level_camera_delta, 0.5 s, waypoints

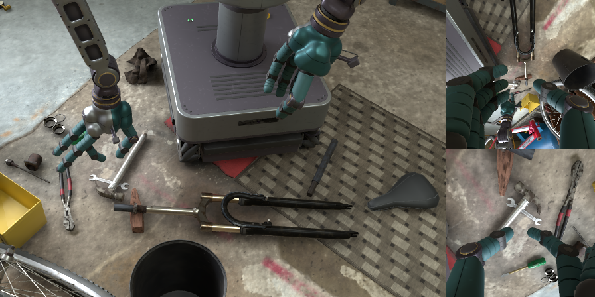R -291 1282 1039, -5 100 -7, -93 -7 -36, 32, tips 0 -31 232, 37 164 206, 0 29 235, -37 164 207. L 221 890 934, -28 96 -6, -6 -8 -99, 59, tips 0 45 232, 37 -42 235, 0 -42 235, -37 -41 235. Camera 1402, 5 76 65, 100 -7 0

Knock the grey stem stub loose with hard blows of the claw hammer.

R470521443497465504501t500501500i500500500m500500500r500500500 L500500500500500500501t500501501i500499500m500500500r500500500
